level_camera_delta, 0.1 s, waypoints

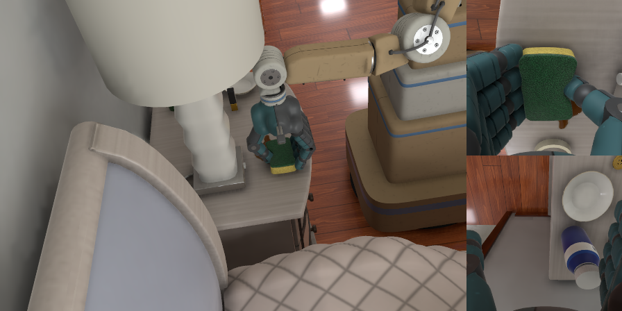R -173 769 1275, 0 100 0, 6 0 -100, 156, tips 0 -96 181, 43 93 184, 14 93 184, -14 93 184, -43 93 184. L -41 917 867, 0 100 -1, -100 0 -8, 46, tips 0 37 180, 43 -35 183, 14 -35 183, -14 -35 183, -43 -35 183. Camera 947, -13 72 69, 98 18 0

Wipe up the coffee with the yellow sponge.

R499500500500500500500 L500502547501490499485t500497500i500502499m500502499r500502499l500502499
